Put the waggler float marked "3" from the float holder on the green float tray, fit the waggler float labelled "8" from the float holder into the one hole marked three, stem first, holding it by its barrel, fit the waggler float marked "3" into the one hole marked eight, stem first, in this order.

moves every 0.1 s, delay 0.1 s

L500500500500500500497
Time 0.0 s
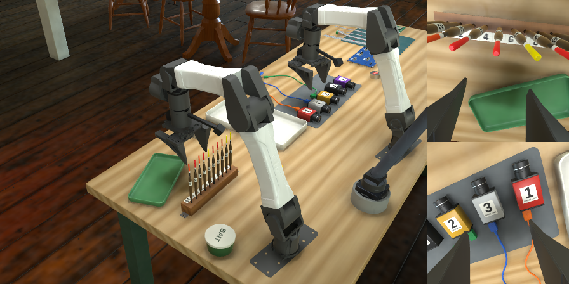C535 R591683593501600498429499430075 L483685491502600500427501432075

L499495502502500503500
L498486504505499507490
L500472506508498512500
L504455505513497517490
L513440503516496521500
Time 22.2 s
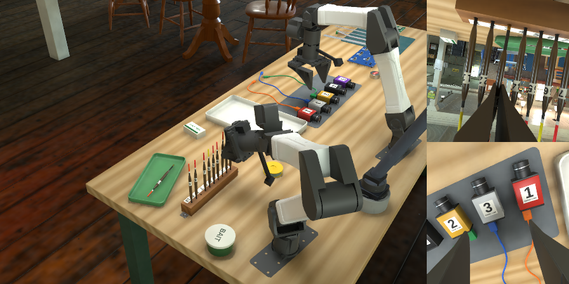C535 R591683593501600498429499430075 L503683491427540556438496422007

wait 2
L500508499500499499500
L500510500501499498500
L500513500
L501515499502499498500
L501516499
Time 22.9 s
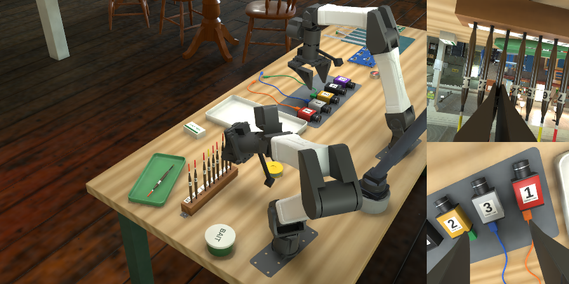C535 R591683593501600498429499430075 L502684491427540555438497421007

L501516499
L501515500
L501513500500500498500
hold
hold
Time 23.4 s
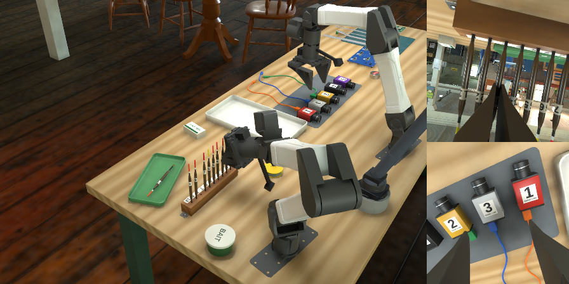C535 R591683593501600498429499430075 L502687491427540555439498421007

hold
L500500500500500500500
hold
hold
hold
L500500500500500500507
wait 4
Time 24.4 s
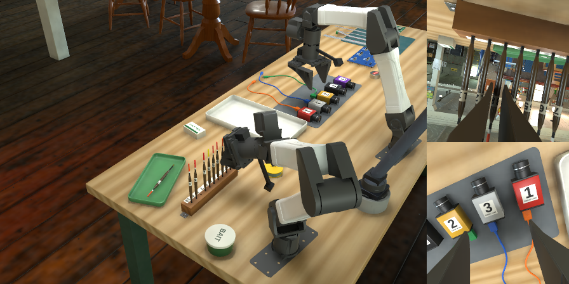C535 R591683593501600498429499430075 L502687491427540556439498421014

hold
L503496498501499499500
L506491496502499500500
L512487490502498499500
L516482485503496497500
L514479481503490490500
L509475479503483481503
L502469478504477474500
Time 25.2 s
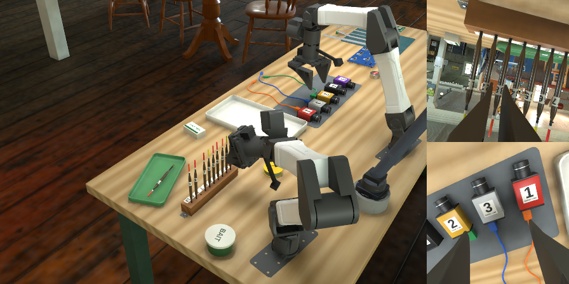C535 R591683593501600498429499430075 L507683489428540557439504421014

L498465476505473469500
L494465476505472466500
L493468478504473465500
L492474483503477466500
L492481489503480467503
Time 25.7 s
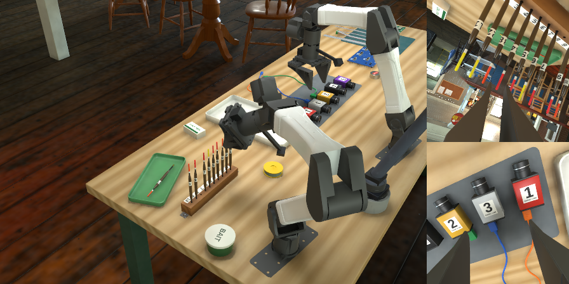C535 R591683593501600498429499430075 L502665484428557539472527408017

L490489495504483469500
L487494500505485470500
L483500505506485470500
L478505509507484470503
L472514513509482469500
